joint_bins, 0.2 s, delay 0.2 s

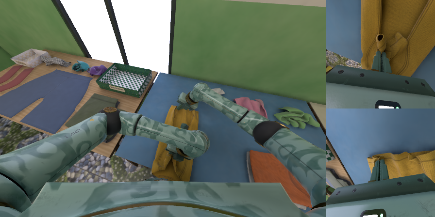R joints 51 26 -59 79 81 -75 -101, 545 -101 807, 20 39 -90, -27 -86 -43, 2. L joints 63 -7 -102 97 105 -132 -42, 270 -44 821, 9 29 -95, -30 -91 -30, 4. Torso joints 344. Base. Head 0 54. Camera 137 0 1370, 58 0 -81, 0 -100 0

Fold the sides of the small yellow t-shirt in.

126 133 129 131 130 129 125 6 126 128 130 127 124 130 125 0 128 128 128 128 128 128
